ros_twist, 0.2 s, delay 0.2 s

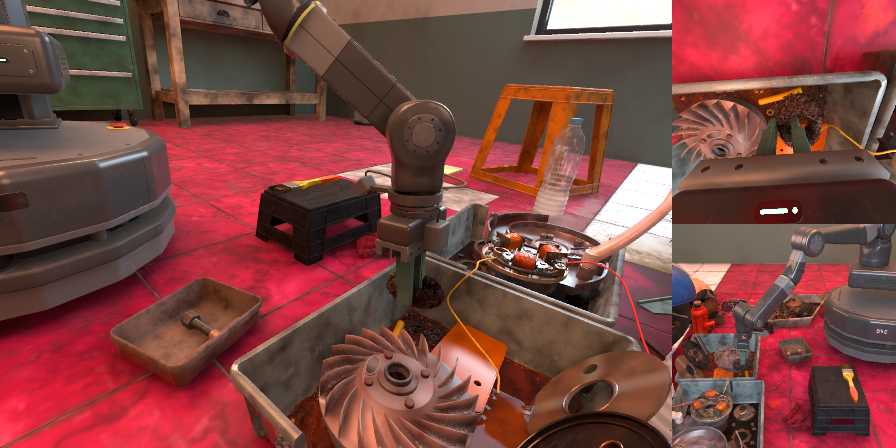R 571 501 101, 9 3 -100, -28 96 0, 18. Camera 856 171 378, -76 52 -39, 55 84 5

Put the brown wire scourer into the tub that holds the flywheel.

twist: {linear: {x: 0.001, y: 0.001, z: -0.026}, angular: {x: 0.00, y: 0.00, z: 0.00}}
gripper: {position: 0.012}
